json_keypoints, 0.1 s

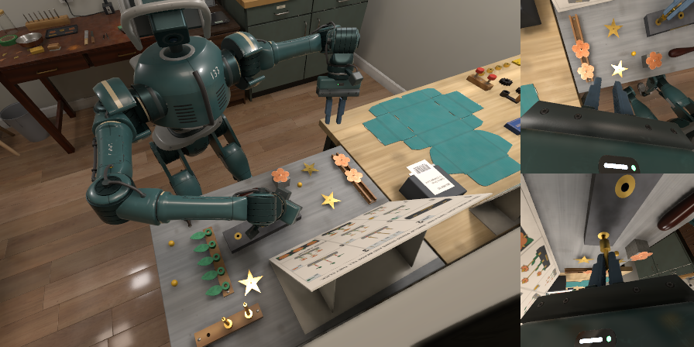R 502 24 72, -19 59 -79, -95 -31 -1, 7. L 420 273 192, 27 -22 -93, -63 -77 0, 22. Base. Camera 749 -252 694, -49 36 -79, 62 78 -2
{"right": {"points": [524.6, -46.9, 166.6, 514.6, 27.9, 72.4, 489.1, 19.5, 72.2]}, "left": {"points": [386.9, 299.7, 304.2, 406.5, 256.4, 192.0, 433.3, 289.1, 192.0]}, "base": [0.0, 0.0, 0.000]}

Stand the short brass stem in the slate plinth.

{"right": {"points": [524.7, -46.9, 161.6, 511.4, 26.9, 67.3, 492.3, 20.6, 67.2]}, "left": {"points": [387.1, 299.7, 304.0, 406.6, 256.5, 191.8, 433.4, 289.1, 191.8]}}
